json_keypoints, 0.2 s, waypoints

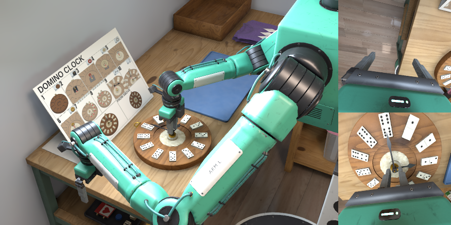R 523 8 72, -1 0 -100, 0 -100 0, 22. L 574 402 122, 0 0 -100, 0 -100 0, 110. Base. Camera -80 1058 1155, 39 -66 -64, -87 -49 -2
{"right": {"points": [523.5, 7.3, 191.9, 522.9, 28.5, 71.9, 522.7, -13.3, 71.8]}, "left": {"points": [574.7, 401.8, 241.7, 574.5, 336.6, 121.8, 574.5, 466.6, 121.5]}, "base": [0.0, 0.0, 0.000]}

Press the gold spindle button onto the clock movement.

{"right": {"points": [523.2, 7.0, 210.0, 522.8, 28.5, 90.0, 522.6, -13.4, 89.9]}, "left": {"points": [574.8, 401.7, 241.4, 574.5, 336.6, 121.5, 574.5, 466.6, 121.4]}, "base": [-0.1, 0.1, 0.000]}
